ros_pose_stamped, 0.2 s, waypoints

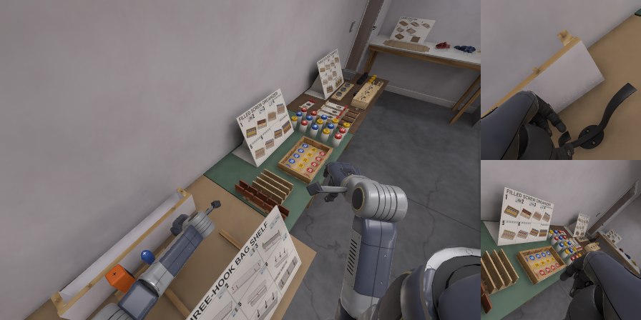R 426 -344 1218, 25 -9 -96, 91 -33 27, 42, tips 15 8 125, 15 86 126, 6 44 74, -10 40 66, -21 39 59. L 514 109 922, -1 0 -100, -73 -68 0, 8, tips 16 -30 124, 16 -63 125, 6 -43 74, -10 -40 66, -21 -39 59. Base. Camera 113 -17 1706, 69 -14 -71, -20 -98 0
right_pose: {position: {x: 0.4263, y: -0.3438, z: 1.2183}, orientation: {x: 0.812, y: 0.569, z: 0.078, w: 0.109}}
right_gripper: {position: 0.0416}
right_thumb: {thumb_x: 0.0149, thumb_y: 0.0080, thumb_z: 0.1246}
right_index: {index_x: 0.0151, index_y: 0.0856, index_z: 0.1258}
right_middle: {middle_x: 0.0060, middle_y: 0.0435, middle_z: 0.0743}
right_ring: {ring_x: -0.0096, ring_y: 0.0400, ring_z: 0.0664}
right_little: {little_x: -0.0213, little_y: 0.0391, little_z: 0.0591}
left_pose: {position: {x: 0.5145, y: 0.1090, z: 0.9218}, orientation: {x: 0.917, y: -0.398, z: -0.003, w: 0.001}}
left_gripper: {position: 0.0079}
left_thumb: {thumb_x: 0.0155, thumb_y: -0.0304, thumb_z: 0.1239}
left_index: {index_x: 0.0158, index_y: -0.0633, index_z: 0.1249}
left_middle: {middle_x: 0.0064, middle_y: -0.0433, middle_z: 0.0739}
left_ring: {ring_x: -0.0100, ring_y: -0.0402, ring_z: 0.0657}
left_little: {little_x: -0.0214, little_y: -0.0391, little_z: 0.0593}
base: {forward: 0.0000, left: 0.0000, turn_left: 0.000}

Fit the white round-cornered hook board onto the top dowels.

right_pose: {position: {x: 0.4262, y: -0.3436, z: 1.2184}, orientation: {x: 0.809, y: 0.573, z: 0.079, w: 0.108}}
right_gripper: {position: 0.0415}
right_thumb: {thumb_x: 0.0142, thumb_y: 0.0087, thumb_z: 0.1247}
right_index: {index_x: 0.0154, index_y: 0.0858, index_z: 0.1257}
right_middle: {middle_x: 0.0060, middle_y: 0.0433, middle_z: 0.0742}
right_ring: {ring_x: -0.0098, ring_y: 0.0399, ring_z: 0.0659}
right_little: {little_x: -0.0214, little_y: 0.0391, little_z: 0.0597}
left_pose: {position: {x: 0.5148, y: 0.1093, z: 0.9195}, orientation: {x: 0.917, y: -0.398, z: 0.000, w: 0.000}}
left_gripper: {position: 0.0092}
left_thumb: {thumb_x: 0.0149, thumb_y: -0.0287, thumb_z: 0.1243}
left_index: {index_x: 0.0152, index_y: -0.0644, index_z: 0.1254}
left_middle: {middle_x: 0.0065, middle_y: -0.0432, middle_z: 0.0745}
left_ring: {ring_x: -0.0099, ring_y: -0.0402, ring_z: 0.0662}
left_little: {little_x: -0.0211, little_y: -0.0391, little_z: 0.0599}
